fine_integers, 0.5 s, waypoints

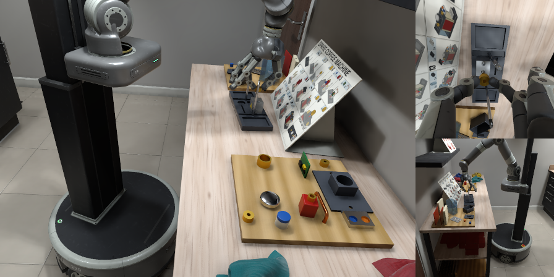R 519 224 925, -5 -2 -100, -90 -43 6, 18, tips 0 -23 175, 30 103 173, 0 19 177, -30 94 176. Base. Camera 643 -781 1329, -24 80 -55, 94 34 8
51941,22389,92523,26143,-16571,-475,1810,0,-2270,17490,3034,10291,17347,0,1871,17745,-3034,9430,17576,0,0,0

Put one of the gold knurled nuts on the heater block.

52163,22195,90969,26211,-16653,-410,318,0,-132,16625,3034,10833,17033,0,-1404,16112,-3034,9436,17571,0,0,4
